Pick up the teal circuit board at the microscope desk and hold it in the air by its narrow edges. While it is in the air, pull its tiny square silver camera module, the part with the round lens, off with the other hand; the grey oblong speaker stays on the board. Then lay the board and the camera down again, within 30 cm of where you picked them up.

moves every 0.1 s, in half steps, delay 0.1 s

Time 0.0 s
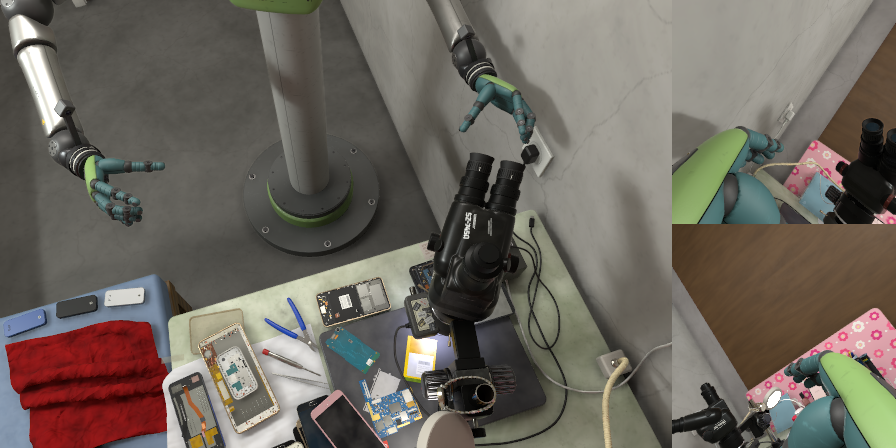C565 R412700366599503487489458410096t515488623i521606624m504606625r487607622l472604602e338693469 L575716401465509407414535536096t515512623i521394624m504394625r487393622l472396602e549717534

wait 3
Li498500500m500512501r500507501l500501500
Li496500500m500543488r500533498l501518507
Li495500500m501558464r502561474l505549500
Lm502542455r502553453l507562474
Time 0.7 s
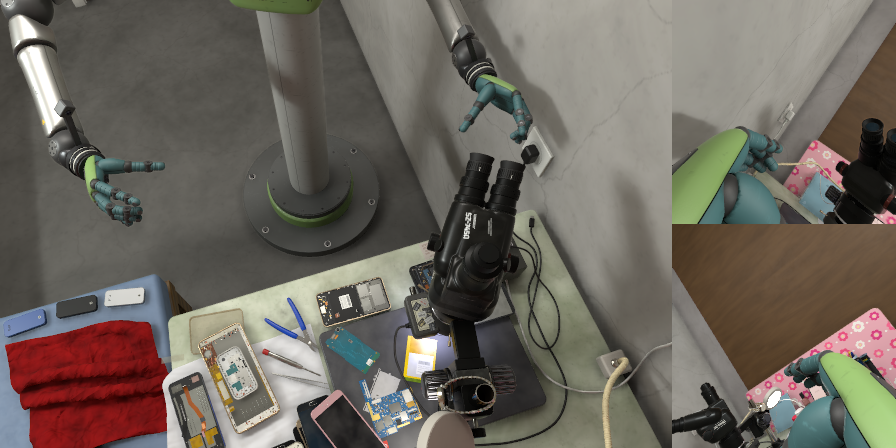C565 R412700366599503487489458410096t515488623i521606624m504606625r487607622l472604602e338693469 L575716401465509407414535536080t515512623i517394624m504439611r486433616l473420609e549717534

Li498500500m502518467r504528453l505541454
Ll503513461
Lm500502493r500501492l500499483
Lm500500496r500500495l501499494
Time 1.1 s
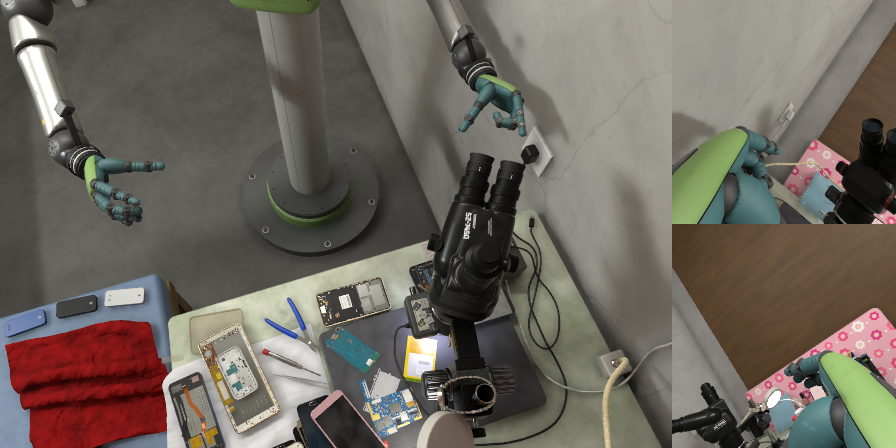C565 R412700366599503487489458410096t515488623i521606624m504606625r487607622l472604602e338693469 L575716401465509407414535536071t515512623i515395624m506457577r490461570l478461562e549717534

Lr500499496
Le488508498
Le480512494
Le480512494
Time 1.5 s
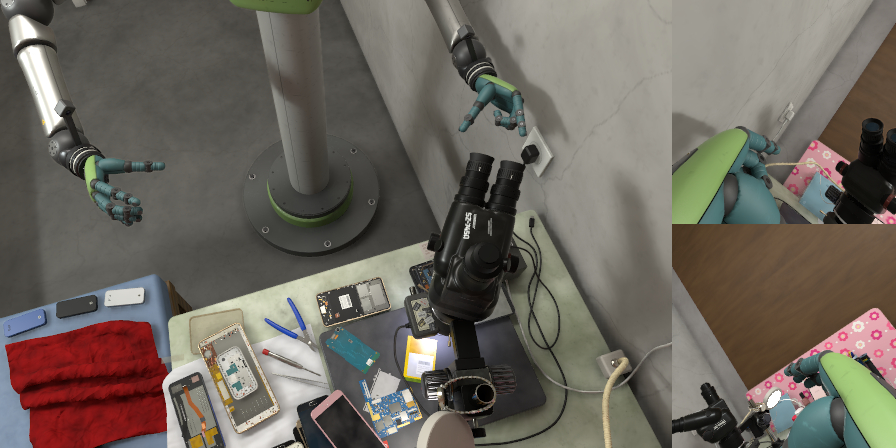C565 R413700366599503487489458410096t515488623i521606624m504606625r487607622l472604602e338693469 L575716401465509407414535536072t515512623i515394624m506457575r490460566l479461560e548717534

Le484510494
Le484510494
Le484510494
Le484510494
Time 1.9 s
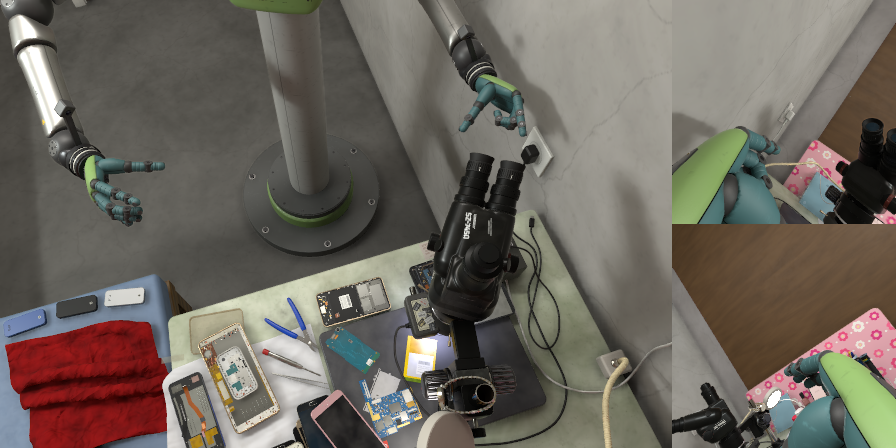C565 R412700366599503487489458410096t515488623i521606624m504606625r487607622l472604602e338693469 L575716400464509407414535537072t515512623i515394624m506457575r490460566l479461560e544720533

Le484510494
Le482510494
Le482510492
L496500498t500497501i500503501e482510492
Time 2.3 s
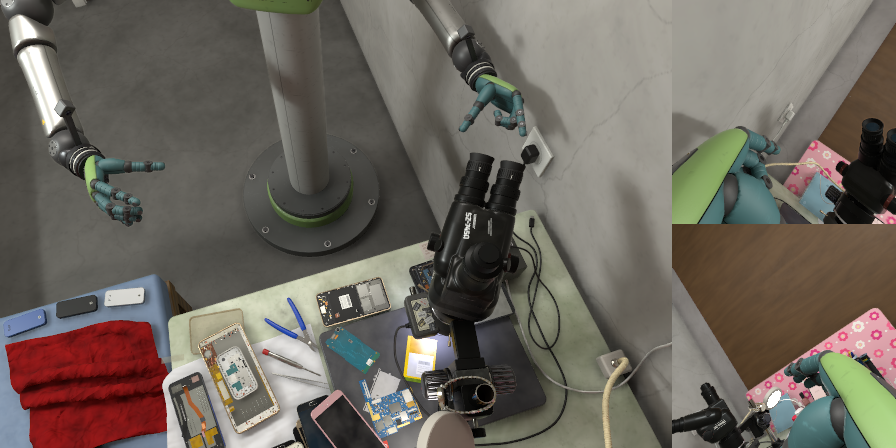C565 R412700366599503487489458410096t515488623i521606624m504606625r487607622l472604602e338693469 L575716401464509407414535537072t515512623i515394624m506457575r490460566l479461560e540722532

L482504486504498498500t500491502i500508502e492508494
L464508475510498498500t500489501i500511501e504504494
L441512461514498498500t500488500i500513498
L429516453516496498500t500491497i500511493
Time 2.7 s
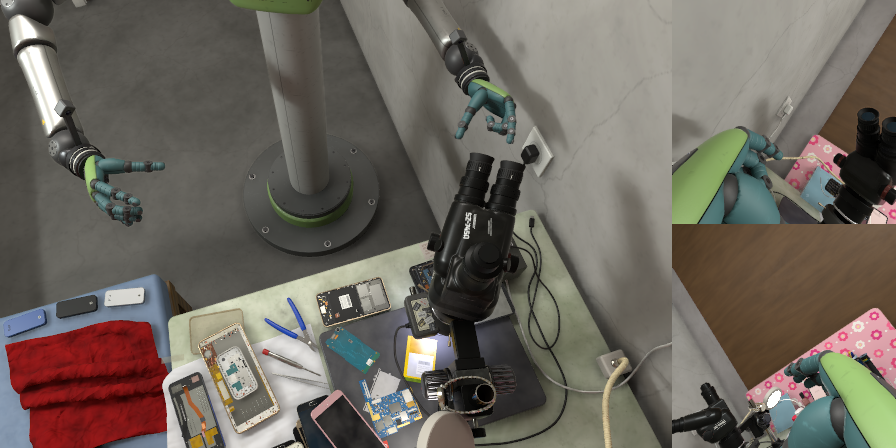C565 R412700366599503487489458410096t515488623i521606624m504606625r487607622l472604602e338693469 L567718395466515407414534537053t515500625i515408625m506457575r490460566l479461560e539724530

L419518445518496496500t500491492i500512486
L417518445520498496500t500489484i499504492
L415518443522498496500i500503493
L415520443522496496500i501502495e531528430
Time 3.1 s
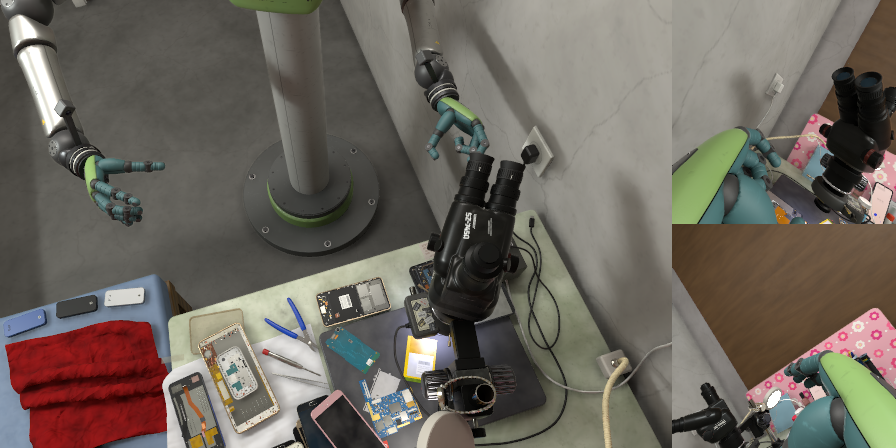C565 R413700366599503487489458410096t515488623i521606624m504606625r487607622l472604602e338693469 L549722383469530410414531540034t516486610i515418613m506457575r490460566l479461560e546728520

L417520443520496496500t500496501i501507496m500500498r500500499l500500499e513534420
L417518443520496496500t500499500i500501500m500500499r500500499l500501500e501536412
L417520441520498496500t500501499i499499500r500500501e491536404
L419522439522498496500i500498499m500500501r500500501e471536402
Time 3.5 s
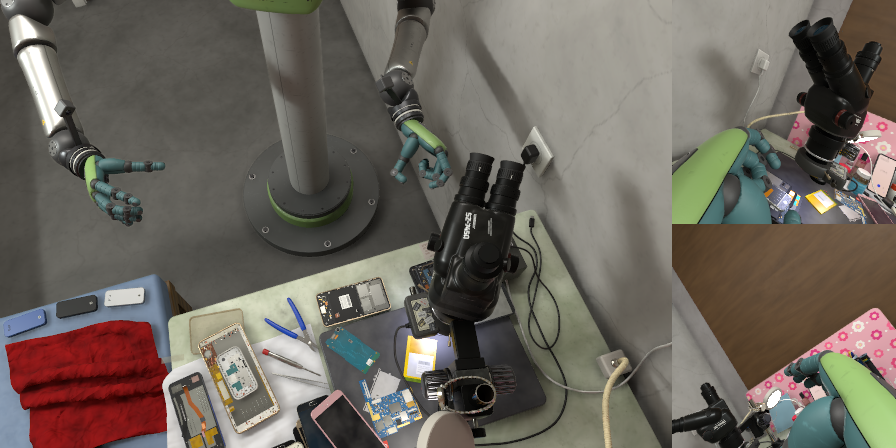C565 R413700366599503487489458410096t515488623i521606624m504606625r487607622l472604602e338693469 L533726372472542413413528541030t516484609i516422610m506456574r490460566l479461560e547733507

L423522437522496496500i500499499e472528394
L425522433520496496500e474520390
L427524429520496496500e478512384
L429528427522496496500e476502380
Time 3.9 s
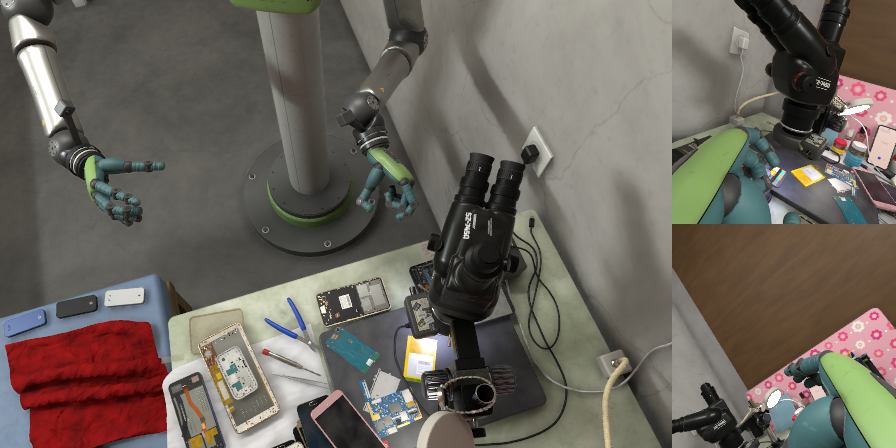C565 R413700366599503487489458410096t515488623i521606624m504606625r487607622l472604602e338693469 L516732358476555420413525543032t515486608i516421609m506457574r490460566l479461560e541740485

L435530425524496496500e480492380
L441532421524498496500e480482378
L451534417522496496500e474476386
L461536413522496496500e472468390
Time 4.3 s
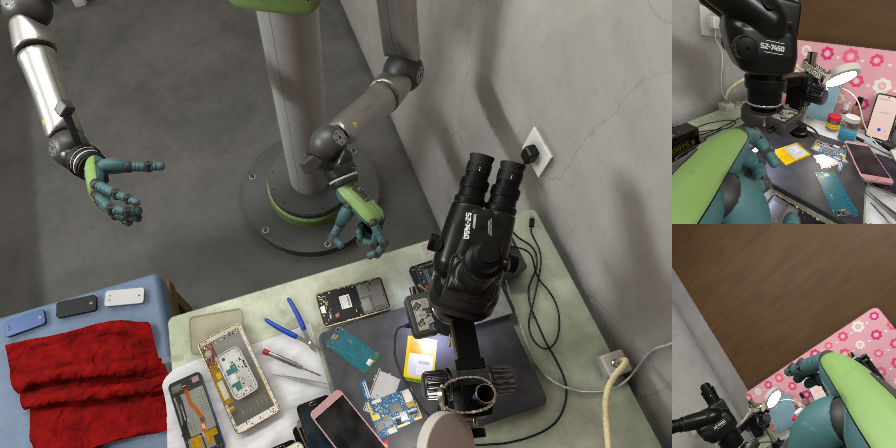C565 R413700366599503487489458410096t515488623i521606624m504606625r487607622l472604602e338693469 L502740339482570431412520544032t515486608i516421609m506456574r490460566l479461560e534737452

L473538408522496496500e472462396
L483540406520498498500e476452400
L491542404520498498500e475446404
L499542408520496496500e461446415
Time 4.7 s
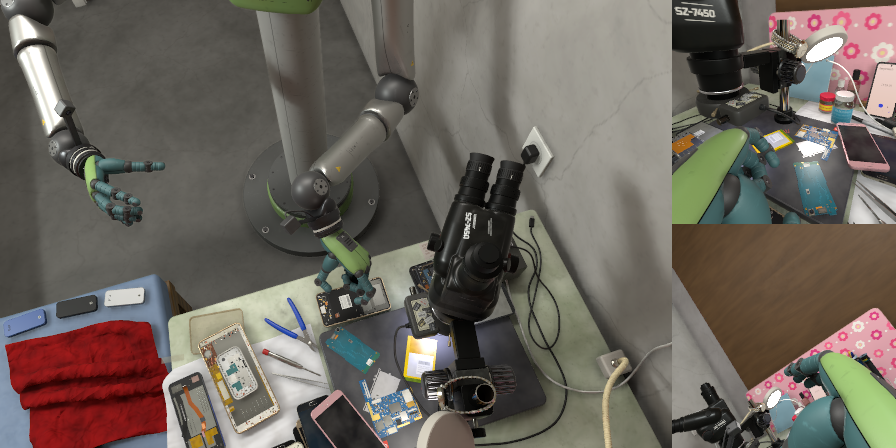C565 R413700366599503487489458410096t515488623i521606624m504606625r487607622l472604602e338693469 L497749319485580442412516544032t515486608i516421609m506456574r490460566l479461560e528727430

L499538418518496496500e453446427
L497532430514498498500
L499524446510498500500
L499520462508498500500
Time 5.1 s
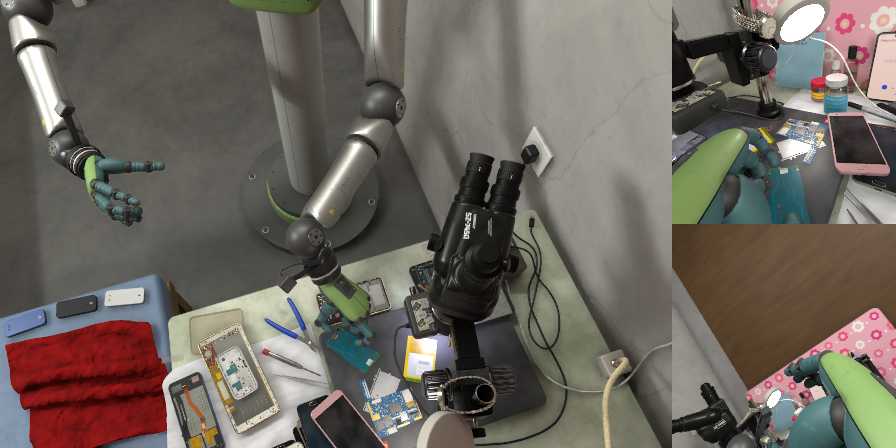C565 R413700366599503487489458410096t515488623i521606624m504606625r487607622l472604602e338693469 L497756305488586451411513544032t515486608i516421609m506456574r490460566l479461560e521718418

L498512480
L500504494
hold
hold
L496514490504506498500
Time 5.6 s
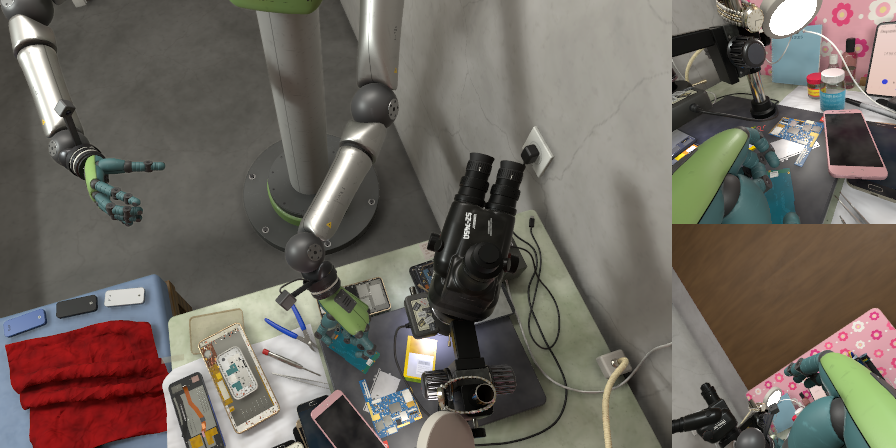C565 R413700366599503487489458410096t515488623i521606624m504606625r487607622l472604602e338693469 L497758301489588453411512544032t515486608i516421609m506456574r490460566l479461560e516713413

L492528478508512498500
L490532478506512498500
L494528486504508498500
L498524494
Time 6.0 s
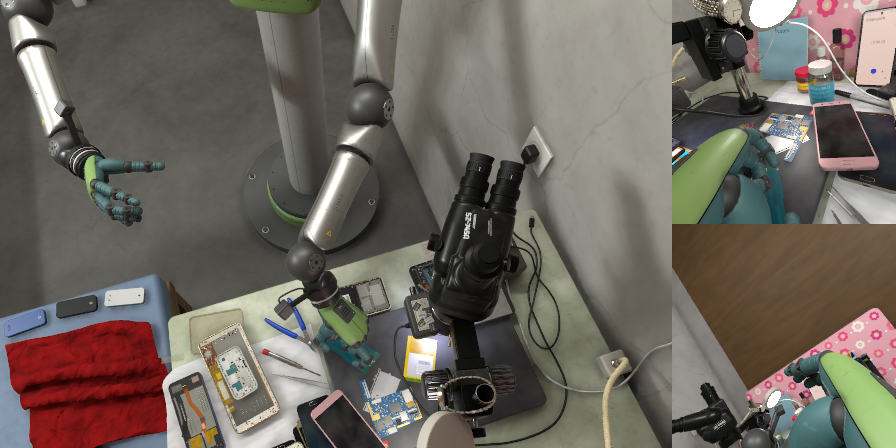C565 R412700366599503487489458410096t515488623i521606624m504606625r487607622l472604602e338693469 L495762298487589457414511550032t515486608i516421609m506456574r490460566l479461560e513708410

L500518496502502500500
L500512500
hold
hold
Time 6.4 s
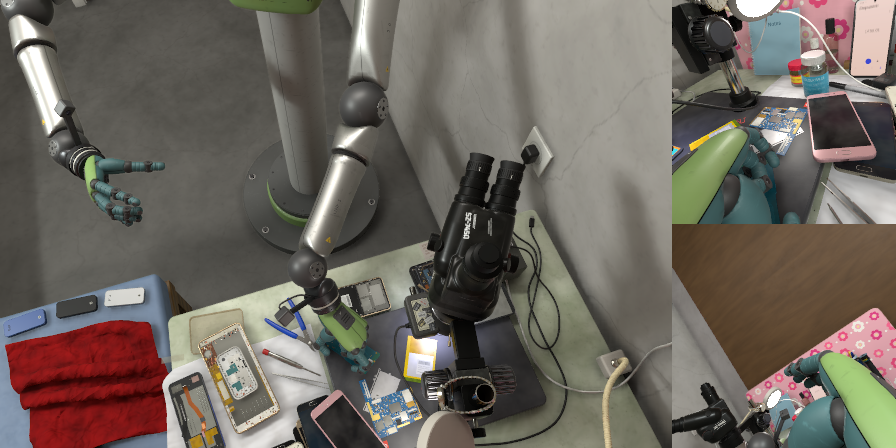C565 R412700366599503487489458410096t515488623i521606624m504606625r487607622l472604602e338693469 L495767298487590459415511552032t515486608i516421609m506456574r490460566l479461560e510706409

hold
hold
L500504500
L500508498
L500508498
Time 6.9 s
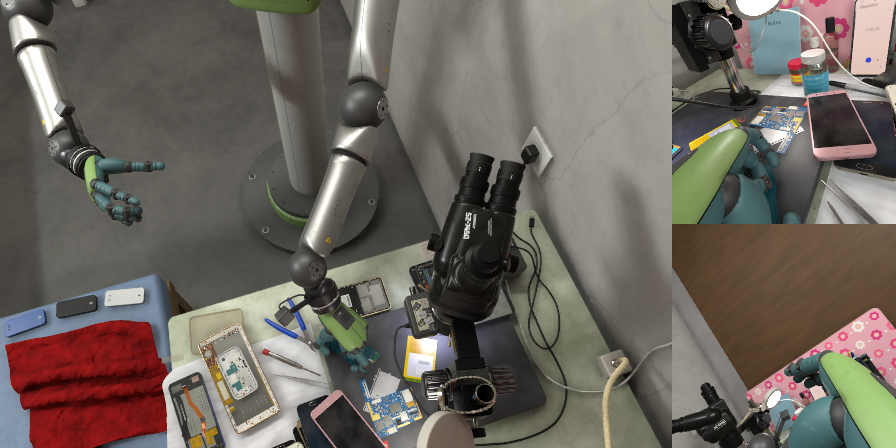C565 R412700366599503487489458410096t515488623i521606624m504606625r487607622l472604602e338693469 L495767298487590459415511552032t515486608i516421609m506456574r490460566l479461560e510706409

L500508500
L500508500
L500500500t500500501
hold
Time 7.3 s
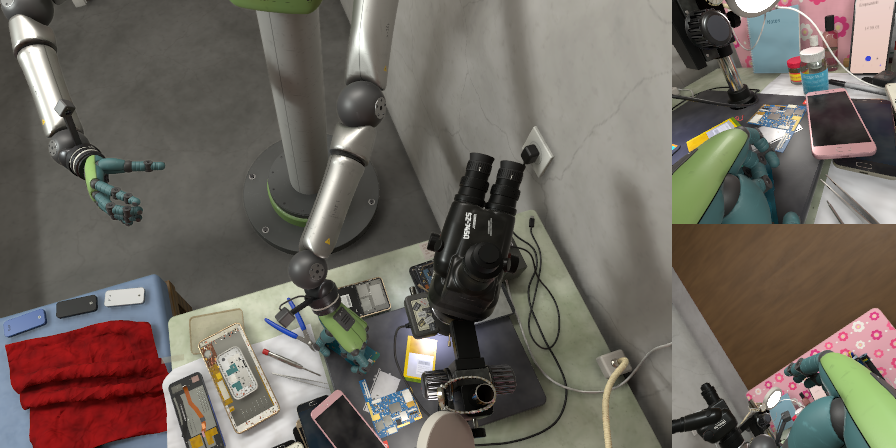C565 R412700366599503487489458410096t515488623i521606624m504606625r487607622l472604602e338693469 L495768297486590459415511552032t516486608i516421609m506456574r490460566l479461560e509705408

hold
hold
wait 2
L502500506498498498500
L506500514498494498500t499500500
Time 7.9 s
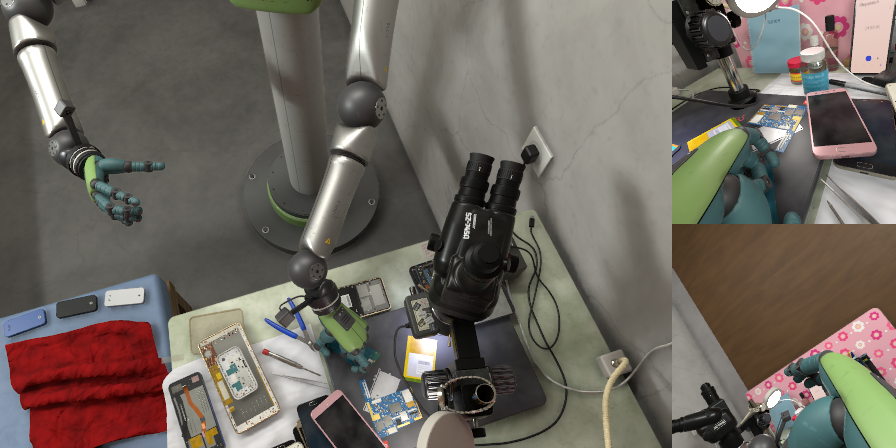C565 R412700366599503487489458410096t515488623i521606624m504606625r487607622l472604602e338693469 L495768298487590458415512551032t516486609i516421609m506456574r490460566l479461560e510706409

L512500522498488498500
L516500524498484498500
L520500526498480498500
L520500526500478498500
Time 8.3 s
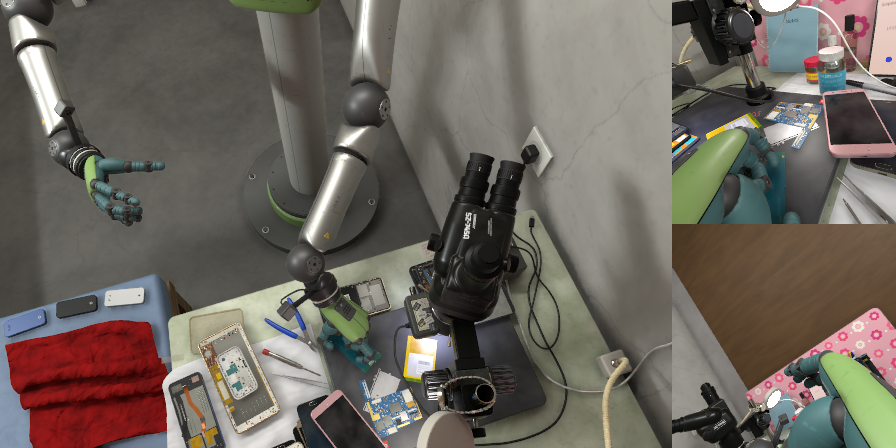C565 R412700366599503487489458410096t515488623i521606624m504606625r487607622l472604602e338693469 L498768302492590456411513543032t515486608i516421609m506456574r490460566l479461560e512710411

L520500526500476500500
L520500524500476500500
L522500524500474500500
L524500522500474500500
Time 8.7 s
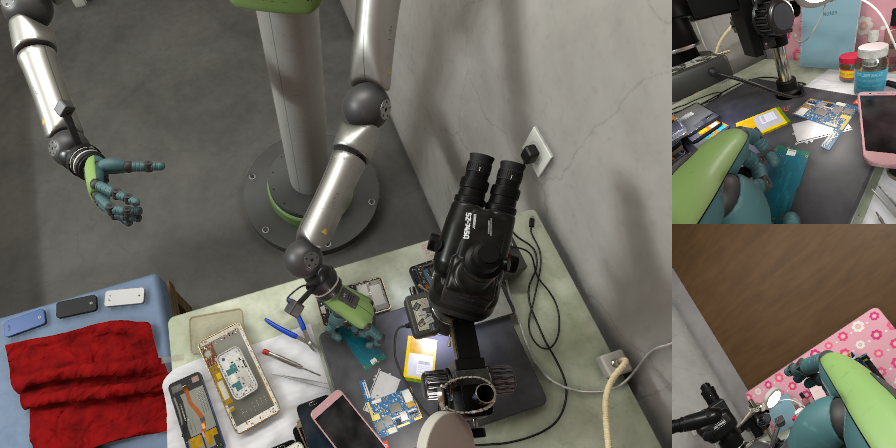C565 R412700366599503487489458410096t515488623i521606624m504606625r487607622l472604602e338693469 L504768308501589455404513524032t515486608i516421609m506456574r490460566l479461560e512712414

L524502520500476500500
L522502518502478500500
L518500514502482500500
L514500512500484500500
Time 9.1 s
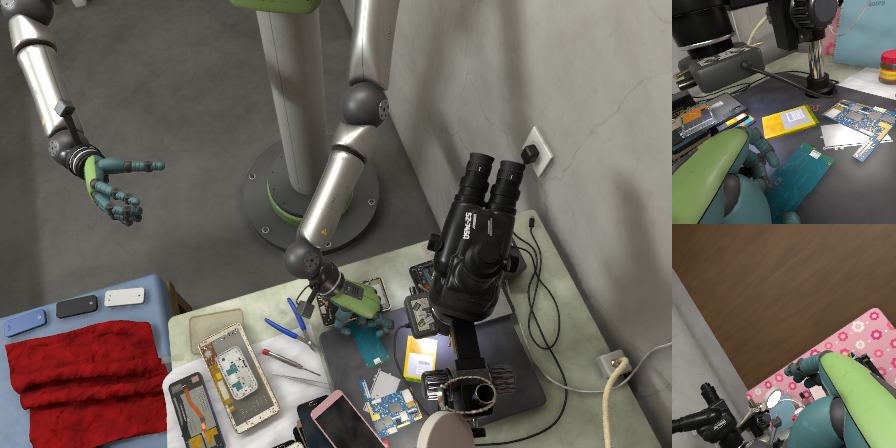C565 R412700366599503487489458410096t515488623i521606624m504606625r487607622l472604602e338693469 L508768312508590457401513509032t515486608i516421609m506456574r490460566l479461560e511712413

L504498514500480506500
L496496518500474512500t501500500
L494498520500470516500t501500500
L496502520502470518500
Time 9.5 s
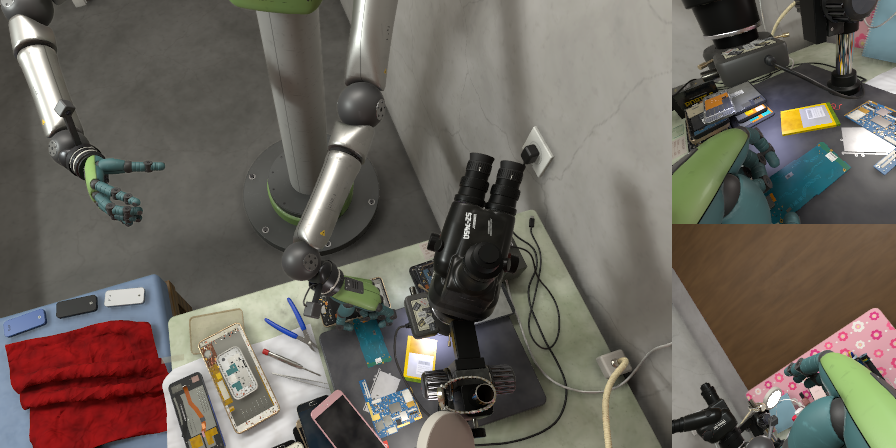C565 R412700366599503487489458410096t515488623i521606624m504606625r487607622l472604602e338693469 L509767315509590458401507493032t516486608i516421609m506456574r490460566l479461560e509711413

L498502512502480512500
L498502504
hold
L500500500
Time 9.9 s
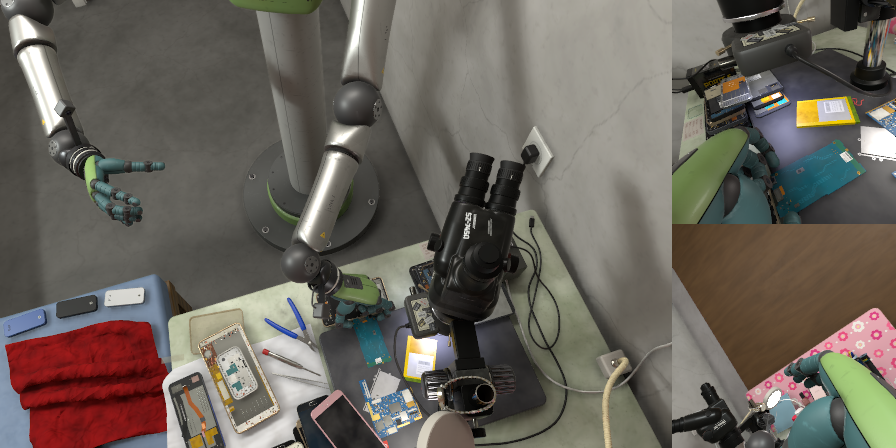C565 R412700366599503487489458410096t515488623i521606624m504606625r487607622l472604602e338693469 L508768318508591460402500481032t516486608i516421609m506456574r490460566l479461560e507709411

L500498500500498500500
L498502504498488500500
L496506506496480500500
L496508506498486498500e488472482
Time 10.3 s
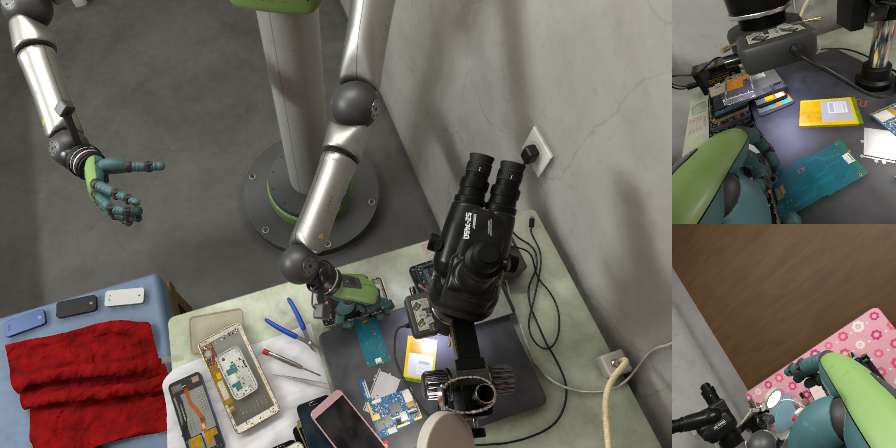C565 R413700366599503487489458410096t515488623i521606624m504606625r487607622l472604602e338693469 L508768318510591459403500475032t516486608i516421609m506456574r490460566l479461560e506708411

L498506502
L502506500500498500500t499500500
L500500500500500500500
hold
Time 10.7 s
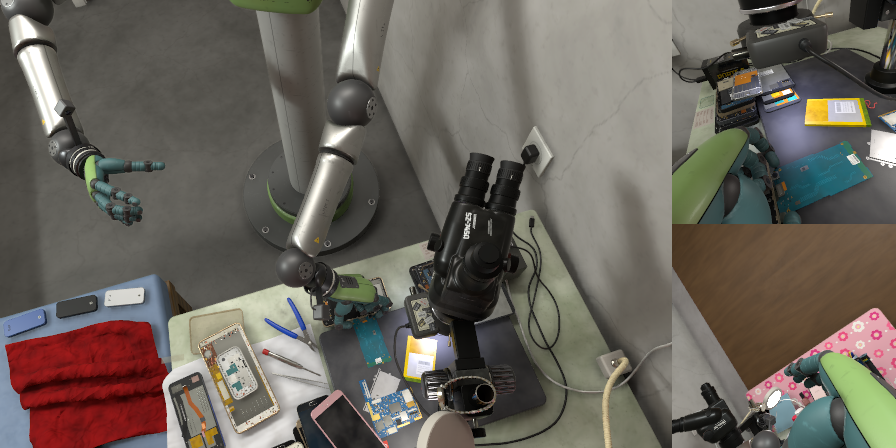C565 R412700366599503487489458410096t515488623i521606624m504606625r487607622l472604602e338693469 L508769318513590459404500471032t516485608i516421609m506456574r490460566l479461560e504704408

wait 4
Lt500499499i500501499
Lt501495498i501505498
Li501505499
hold
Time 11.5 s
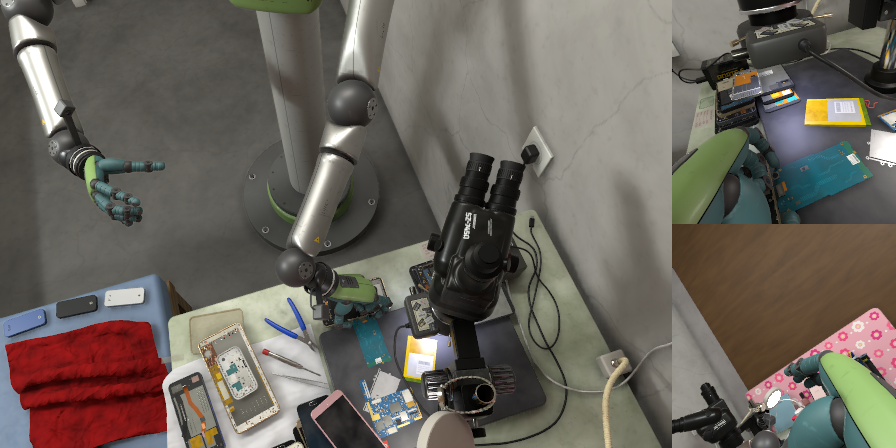C565 R412700366599503487489458410096t515488623i521606624m504606625r487607622l472604602e338693469 L508769318513590459404500471030t516484607i516422608m506456574r490460566l479461560e505704408

Lt500498499i500502499m500500499r500500499
Lm500500497r500500497l500499498
L502502500i500503499
Lt499499500m500500497r500500497l500500498
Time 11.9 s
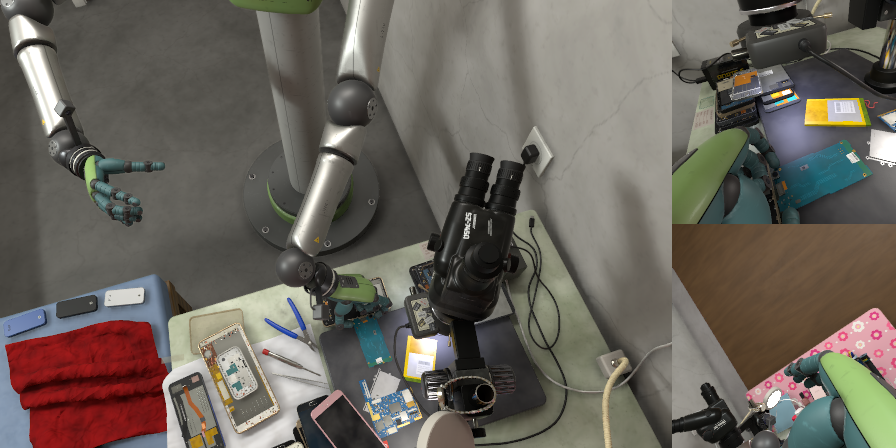C565 R412700366599503487489458410096t515488623i521606624m504606625r487607622l472604602e338693469 L508769318513590459404501471028t517482607i516422608m506456573r490460565l479461559e505704408

Lm500500498r500499498l500500498
L500502500
hold
hold
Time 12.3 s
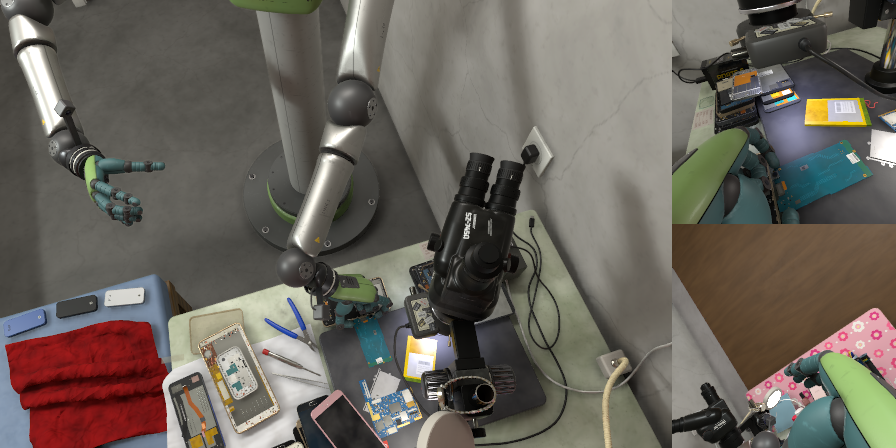C565 R412700366599503487489458410096t515488623i521606624m504606625r487607622l472604602e338693469 L508769318513590459404501471028t516483607i516423608m506456570r490459562l478461556e505704408

hold
hold
hold
L500502500
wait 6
L500500500
hold
hold
L500496500
L500492500498498500500
L500488500496498500500
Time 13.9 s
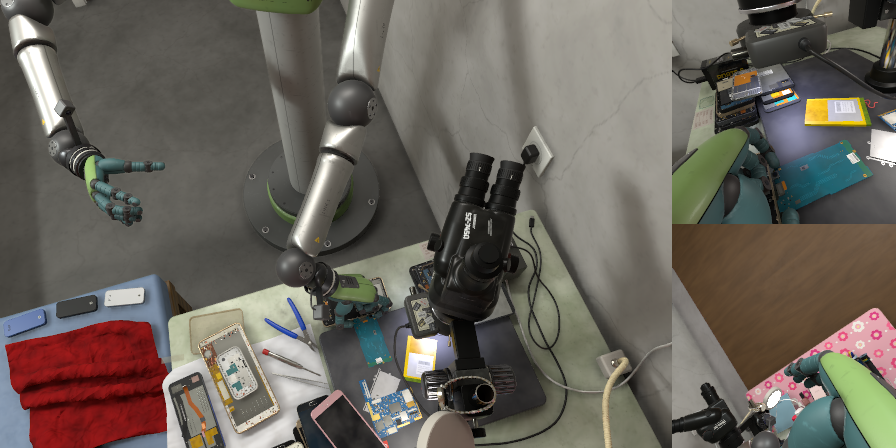C565 R412700366599503487489458410096t515488623i521606624m504606625r487607622l472604602e338693469 L508769318513590459404500471028t516483607i516423608m506456570r490459562l478461556e505705409

L500486498494500498500
L502482498488500496500
L502480498482500494500
L502480500476500492500
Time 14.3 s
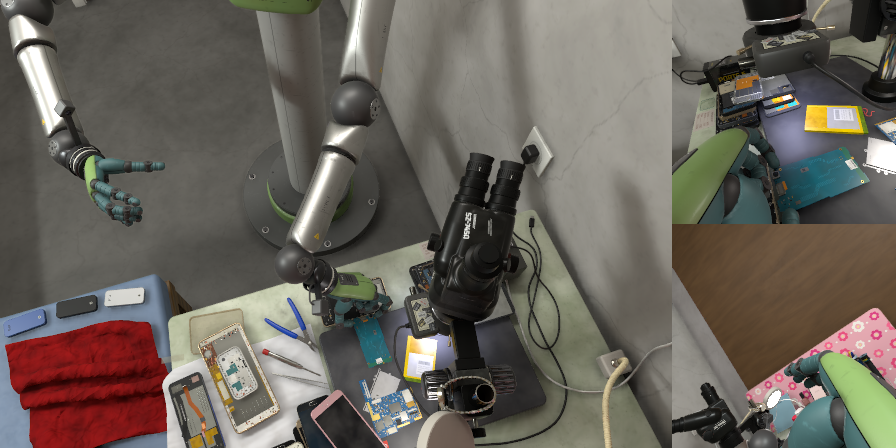C565 R412700366599503487489458410096t515488623i521606624m504606625r487607622l472604602e338693469 L508766318514588454404500471028t516483607i516423608m506456570r490459562l478461556e507708411

L500484500474500492500
L500486500474500492500
L500488498474500492500
L500490498478500492500
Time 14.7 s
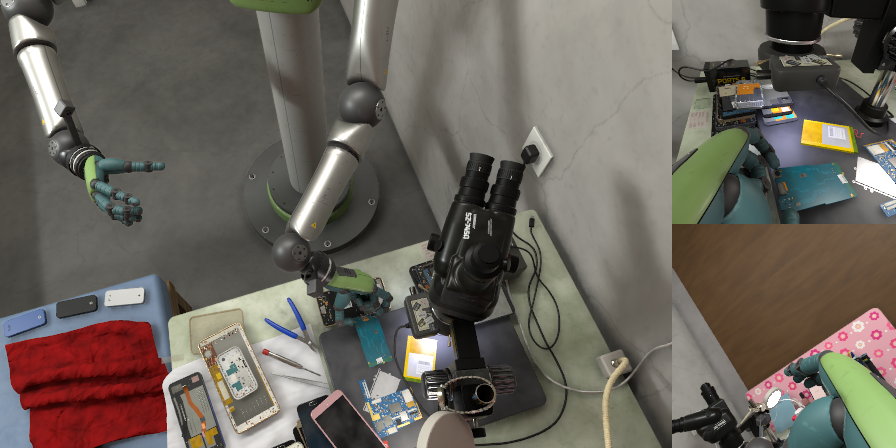C565 R412700366599503487489458410096t515488623i521606624m504606625r487607622l472604602e338693469 L509761317519577439404500471028t516483607i516423608m506456570r490459562l478461556e510714416

L500492498484500494500
L500494498488500496500
L500498500492500498500
L500498500496500498500
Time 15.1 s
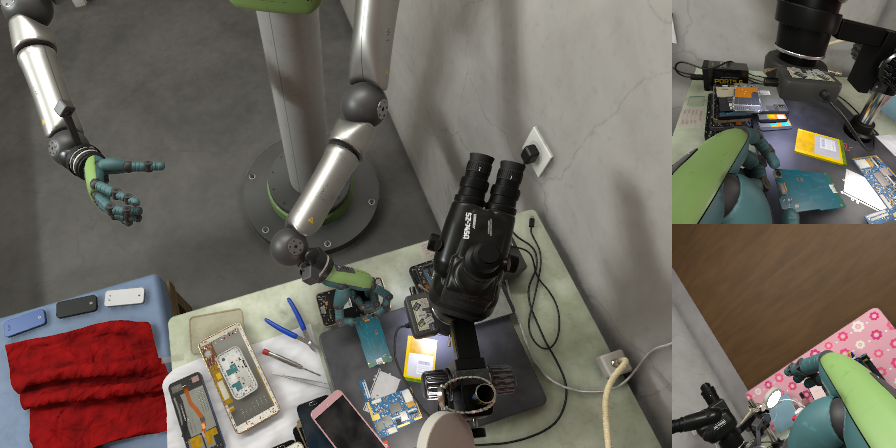C565 R412700366599503487489458410096t515488623i521606624m504606625r487607622l472604602e338693469 L509759316522567429404500470028t516483607i516423608m506456570r490459562l478461556e511717418

hold
hold
hold
Rm500499500
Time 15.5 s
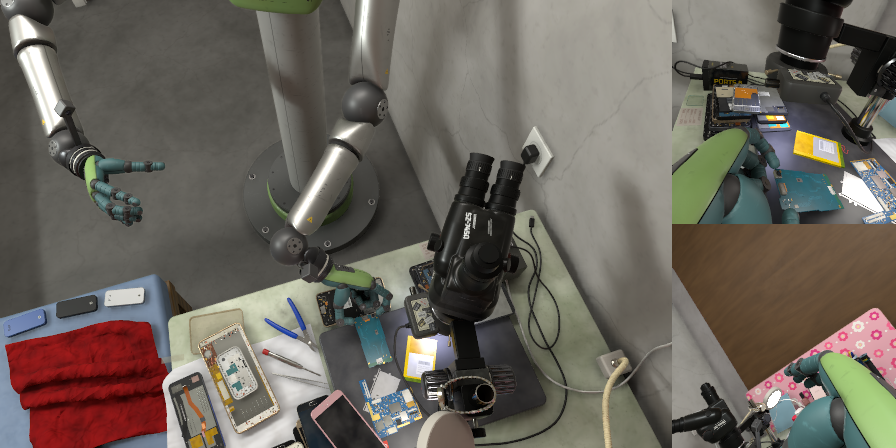C565 R412700366599503487489458410096t515488623i521606624m504606625r487607622l472604602e338693469 L509759316522566428404500470028t516483607i516423608m506456570r490459562l478461556e511717418

Ri498500500m500485500r500492501l500499501
Ri496500500m500453485r500462496l502480507
Ri495500500m501446465r502438471l505448498
Rm502461454r503448450l507439471
Ri498500500m502484466r503476452l505461452
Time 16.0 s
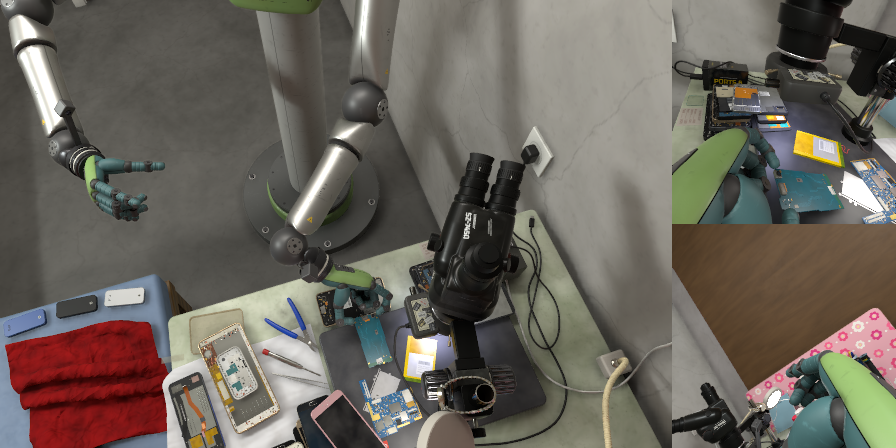C565 R412700366599503487489458410080t515488623i517606624m504560609r487564614l474578609e338693469 L509759316522566428404500470028t516483607i516423608m506456570r490459562l478461556e511717418

Rm501495484l502488465
Rl500501484
hold
R504500498502502502500t500505501i500495501m500500499l500501497 L498496502498502498500t500494499i501507499m500500499r500500499
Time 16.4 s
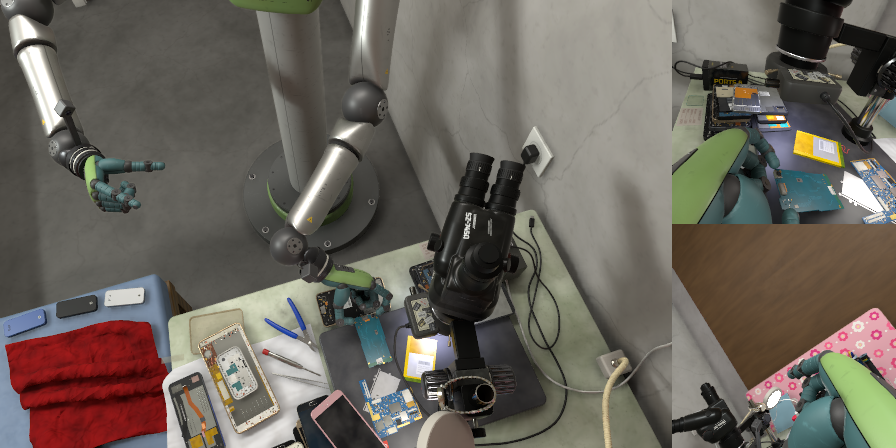C565 R412700366599503487489458410072t515488623i515605624m506543575r490540567l479538563e338693469 L509759316522566428404500470028t516483607i516423608m506456570r490459562l478461556e511717418

R512500494506508506500t500511502i500489502 L494488506496504496500t500489497i502512496m500500498r500500498l501499498
R520500490512512510500t500512501i500488501 L490480510496506494500t501483496i503517494m500500497r500500497
R528500488516516514500t500511499i500487494 L486470512494508490500t501483495m500500497l501499498
R532500486518520518500t500510493i500489489 L482466516490512486500m500500497r500499497l500500498
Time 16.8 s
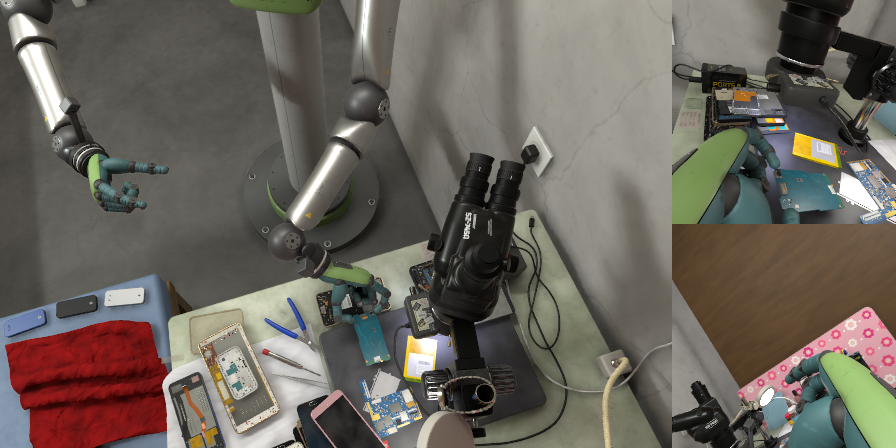C565 R416701364598510481486464408053t515500625i515592625m506543574r490540566l478539560e338692469 L507755318522563426404503474028t516483608i516423608m506456567r490459560l479460554e514720421

R534500483520522518500t500511486i501489483 L476462522488518482500m500500497l500500498
R538500481522524518500t501511484i501490488 L472462526486520478500i502518493r500499498l500499498
R540500481522524520500t501510489i501489494 L470466526484520476500m500499498r499499498
R540500479522522522500t501512495i501490499 L470470526484520476500
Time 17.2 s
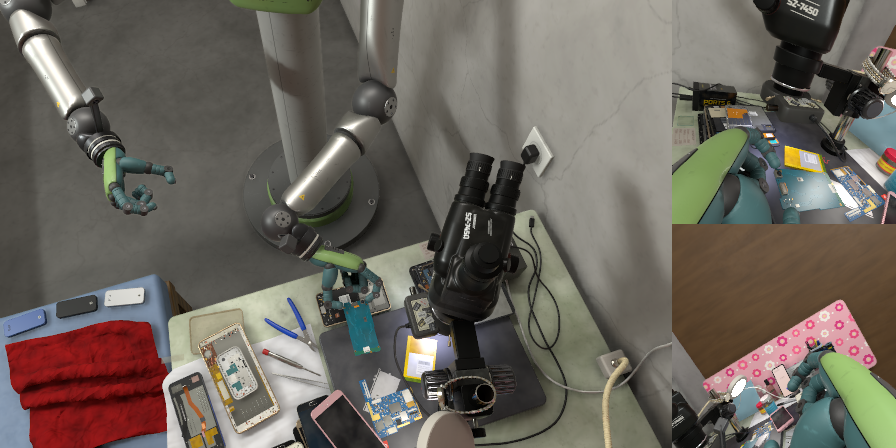C565 R422701360592524470476474407033t516513612i516578609m506543574r490540566l478539560e338693468 L503748322521554419402513484028t517482608i516423608m506456564r490458557l479459552e518724425

R544500475522520522500t500510498i501488500 L470474528484522476500e534512517
R552502471522518524500t501510499i501493500 L470476526484522478500
R557502465522514524500i501495500 L472478524484520478500
R567502459524508526500t501504500i501496500e547462407 L472478524486518478500
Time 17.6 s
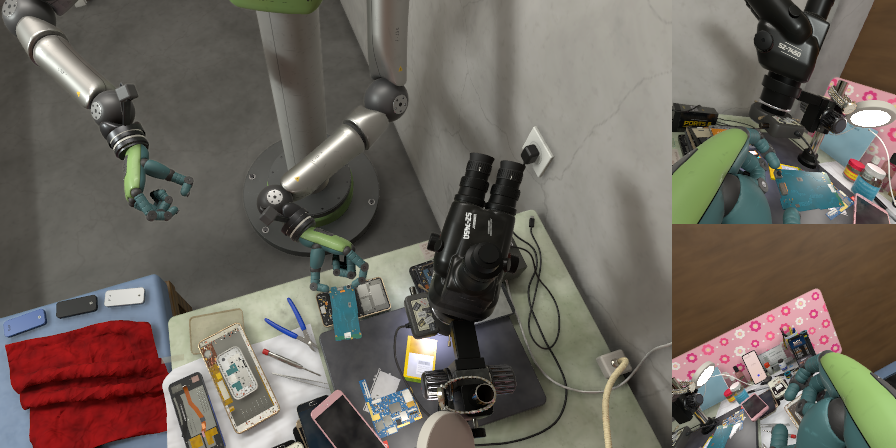C565 R433702354580546462465486407011t517527607i518564608m506543574r490540566l478539560e346691453 L495741328514539409405531498028t517482608i516423608m506455563r490458556l478458552e526727430

R577504453524500528500t500501500i500499499e558448399 L476482522488518482500
R585504449522492528500t500499499i501494498m500500499r500501498l501500499e570444399 L480484518490516486500
R585506445520486528500t500499500i500499500m500501500r500501500l501500500 L486488512492512488500
R583506445518480524500t500502500m500500501 L490494508494506492500
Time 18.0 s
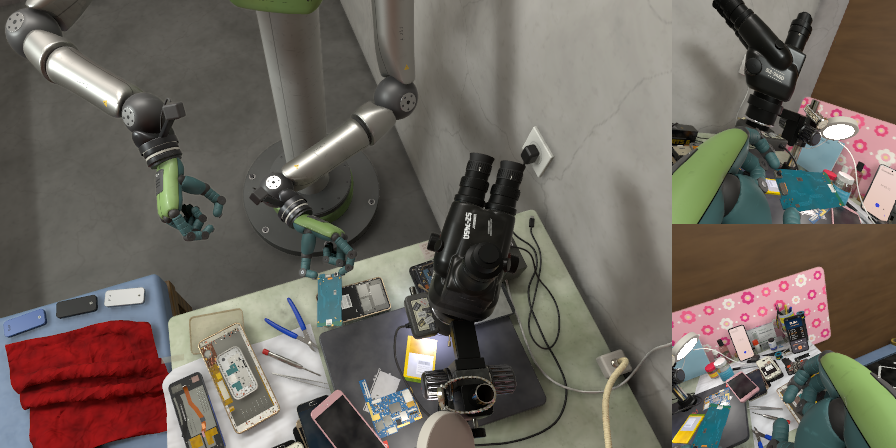C565 R448704345571564472468494406008t517530606i518561607m506543574r490540566l479539560e356683437 L491737332508531405409542506028t517482608i516423608m506455563r490458556l478458552e530728432

R585508447516476520500t500507498i500496498m500500499r500500499l500500499
R587512449514476520500t500502500i499501500m500500501r499500500l500499500
R589520453514476520500t500501501
R587532463514478518500t500499501m500500501r500500501e617478456
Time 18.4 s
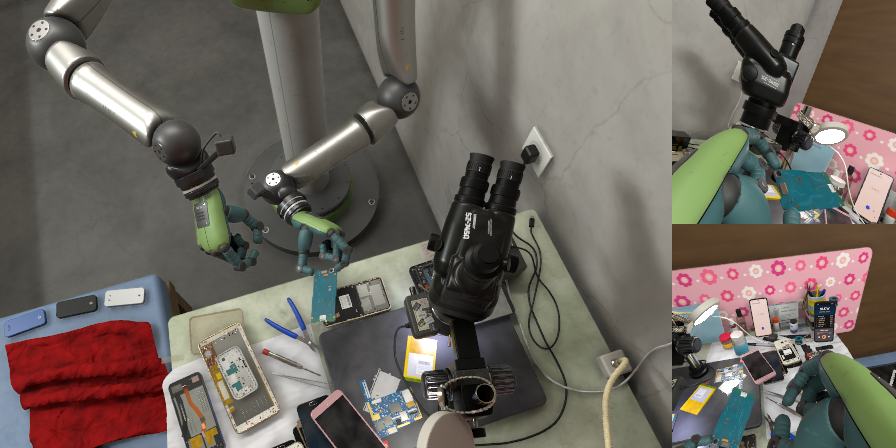C565 R466707334563578492485503401002t518534605i518558606m506543574r490540565l479539559e377673420 L489736333507528404411545507028t517482608i516423608m506455563r490458556l478458552e531728432

R582548477510482514500e610494472
R568556493506488508500
R550564509502496504500
R534560515500500502500
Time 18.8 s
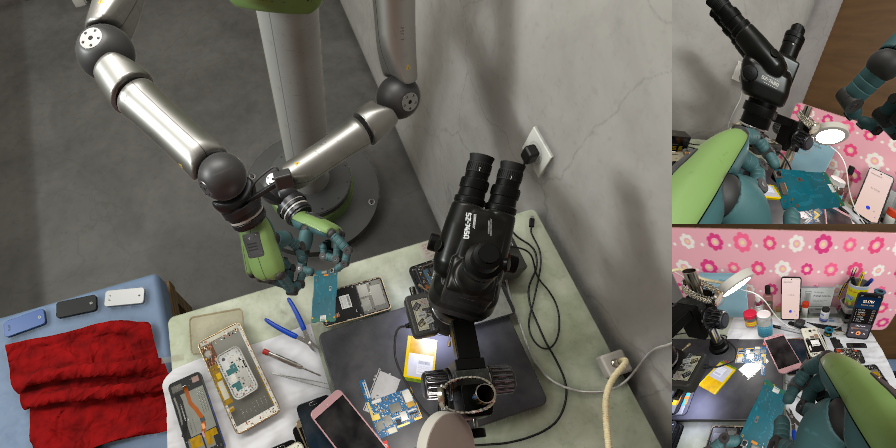C565 R485718330554584509499511401005t518533606i518561607m506544575r490540566l479539560e402673414 L489736333507528404411545507028t517482608i516423608m506455563r490458556l478458552e531728432

R522546516 Lt499483494r500499499l500500499
R514530510
hold
R502502500
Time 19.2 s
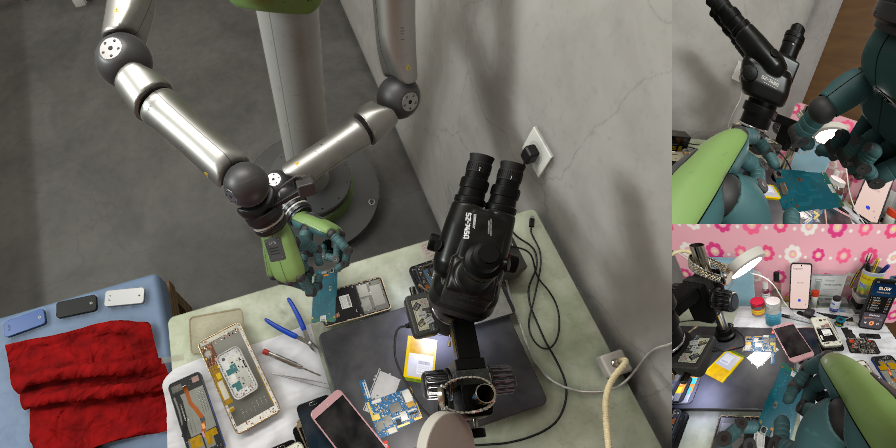C565 R490727333554584508498511401005t518533606i518561607m506544575r490540566l479539560e404677414 L489736333507528404411545507028t516482608i516423608m506455563r490457556l478458551e531728432

hold
hold
R506512508502496500500
R514522514502492500500
R516526514502494502500
